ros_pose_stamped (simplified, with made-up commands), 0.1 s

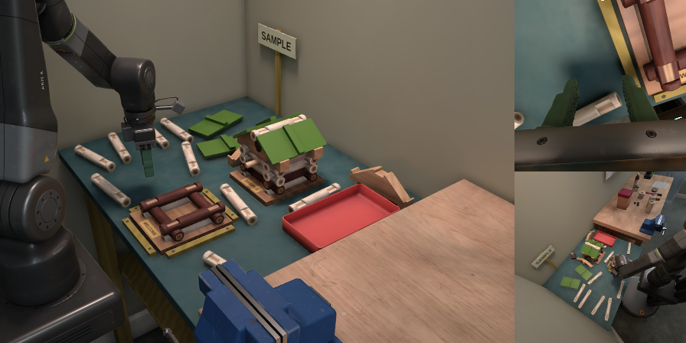R 375 137 89, 0 -1 -100, -37 -93 1, 47. Base. Camera -93 -884 743, 52 67 -52, 79 -62 -1
pose: {position: {x: 0.3748, y: 0.1365, z: 0.0888}, orientation: {x: 0.982, y: -0.190, z: 0.002, w: 0.003}}
gripper: {position: 0.0465}
base: {forward: 0.0000, left: 0.0000, turn_left: 0.000}

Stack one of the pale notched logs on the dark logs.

pose: {position: {x: 0.3690, y: 0.1762, z: 0.0874}, orientation: {x: 0.963, y: -0.270, z: 0.000, w: -0.002}}
base: {forward: -0.0001, left: 0.0000, turn_left: 0.000}
